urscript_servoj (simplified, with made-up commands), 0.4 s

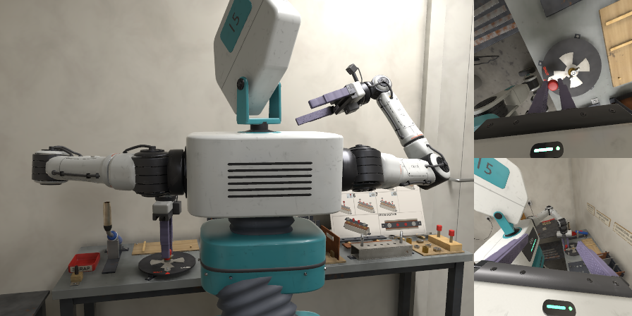R joints 70 62 -17 103 -30 90 -8, 311 -184 500, -13 94 -31, 93 1 -36, 128. L joints 89 65 -96 134 -95 85 151, 323 243 75, 0 0 -100, 99 -15 0, 25. Torso joints 361. Base. Camera -735 133 485, 99 -10 -11, -10 -99 0
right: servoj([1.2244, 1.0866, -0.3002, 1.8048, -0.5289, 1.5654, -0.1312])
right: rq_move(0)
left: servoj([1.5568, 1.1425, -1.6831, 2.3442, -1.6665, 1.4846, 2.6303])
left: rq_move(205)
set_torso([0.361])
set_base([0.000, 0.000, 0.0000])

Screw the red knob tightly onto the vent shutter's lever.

right: servoj([1.2231, 1.0870, -0.2998, 1.8048, -0.5289, 1.5656, -0.1323])
left: servoj([1.5036, 1.1423, -1.7056, 2.3414, -1.7226, 1.4505, 2.7773])
left: rq_move(253)
set_base([0.000, 0.000, -0.0001])
